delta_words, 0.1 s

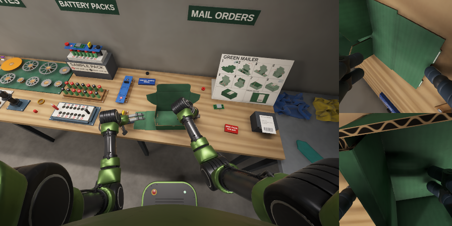R 116 859 462, -4 96 26, -100 -5 4, 85, tips 0 -52 146, 12 51 146, -12 51 147. L -202 830 431, 60 68 42, -75 67 -1, 83, tips 0 49 145, 12 -51 146, -12 -51 146. Base. Head 0 60. Camera 878, 0 87 50, 100 0 0

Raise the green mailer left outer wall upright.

R left 1 down 12 near 2 tipright 2 open 5t500499500i500510501m500500500 L right 15 down 3 tipright 1 open 4t500504500i500501500m500500500 B500500500
